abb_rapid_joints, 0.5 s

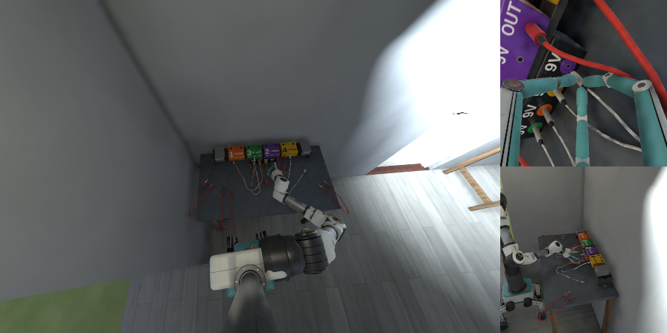R joints 10 44 -48 99 -12 -46 -108, 623 -282 29, 77 -5 -64, -63 4 -77, 9, tips 0 -18 200, 8 1 197, -6 1 196. Torso joints 481. Base. Camera 39 -18 1188, 47 -7 -88, -15 -99 0
MoveAbsJ [10.5,43.6,-47.8,99.4,-11.8,-46.3,-108.5], vmax, fine, tool0;
g_MoveTo 8.9;
Set_thumb [0.0,-17.9,199.6];
Set_index [8.0,0.9,197.0];
Set_middle [-6.5,1.1,196.3];
Set_torso [481.1];
Set_base [0.0,0.0,0.0];

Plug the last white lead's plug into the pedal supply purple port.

MoveAbsJ [12.4,42.2,-47.9,97.4,-10.9,-47.1,-108.8], vmax, fine, tool0;
g_MoveTo 6.3;
Set_thumb [0.0,-17.6,199.9];
Set_index [-4.9,-0.8,192.1];
Set_middle [5.4,0.2,192.2];
Set_base [0.2,0.0,0.0];
